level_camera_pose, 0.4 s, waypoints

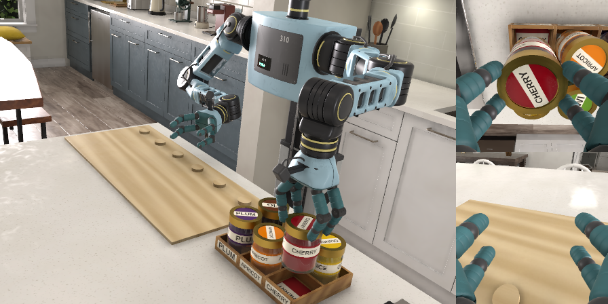R -75 466 1234, -54 16 -83, -84 0 55, 79, tips 19 -48 131, 19 48 131, -19 48 131, -19 -47 131. L 173 414 709, 0 100 0, -60 0 80, 52, tips 19 34 131, 19 -34 131, -19 -34 131, -19 35 131. Base. Camera 576, 3 38 92, 100 -9 0
R481616559446516417416500555079t500500500i500500500m500500500r500500500 L543603427500600500440500580052t500500500i500500500m500500500r500500500 B500500500

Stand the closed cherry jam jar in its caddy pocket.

R481616559446516417416501555079t500499500r500499500 L543618428500600500440500580037t499494499i503513498m503511498r503488498
